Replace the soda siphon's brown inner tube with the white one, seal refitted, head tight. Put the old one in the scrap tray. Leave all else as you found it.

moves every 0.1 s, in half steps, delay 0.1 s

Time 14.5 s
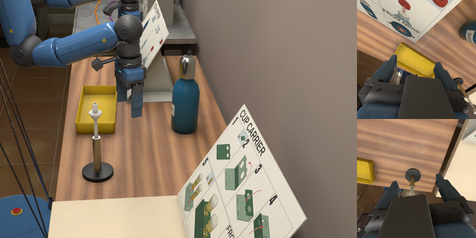C528 R472665568500600500547500412094e399632586 L462661683500600500547500412094e384618684

hold
B501498494
B504493479
B508487461
B510483449
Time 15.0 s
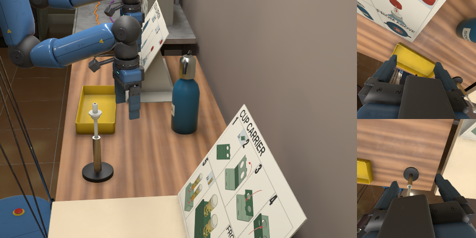C528 R470664559500600499541499409094e399632581 L467661675500600499541499409094e390618680

B511481447
B509484454
B506489469
hold
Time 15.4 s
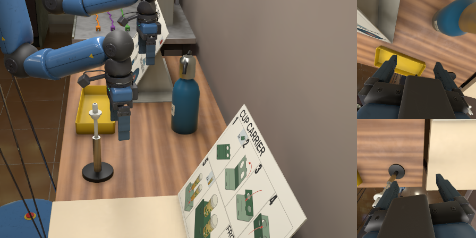C528 R468666535500600500528501404094e398632569 L481662650499600501529501404094e403618668

hold
hold
R497496506
hold
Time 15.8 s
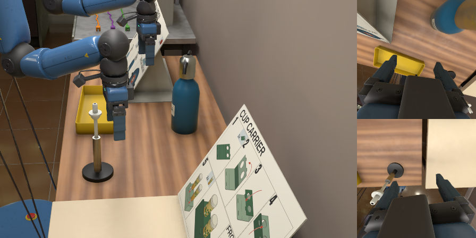C528 R466664538500600499529499404094e398632570 L479661653500600500529500404094e403618668

hold
hold
hold
hold
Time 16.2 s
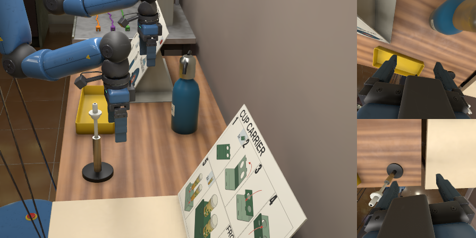C528 R467665536500600500528500404094e398632569 L480661651500600500529500404094e403618668

hold
R514490509501500496476 L503504503499504493500
R537482514503498492500 L510512499499508487500
R559468523504496487500 L516520496497512480500
